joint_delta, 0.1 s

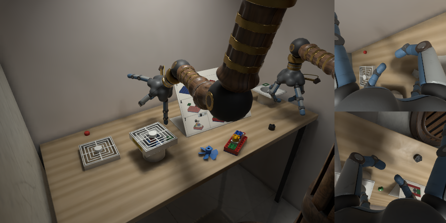R joints 0 -12 28 104 5 -93 -90, 391 -455 869, 0 0 -100, 45 89 0, 41, tips 0 -30 163, 146 0 158, 0 30 163, -143 0 160. L joints 1 8 -21 79 -33 -57 147, 747 169 908, 64 29 -71, 42 -91 0, 42, tips 0 31 163, 146 0 157, 0 -31 163, -146 0 158. Torso joints 638. Base. Camera -142 609 1432, 73 -46 -51, -54 -84 -2

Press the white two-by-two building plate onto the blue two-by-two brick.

R500500500500500500500501t500500500i499500500m500500500r496500496 L498500499490494509506500t500500500i500500500m500500500r500500500 B500500500
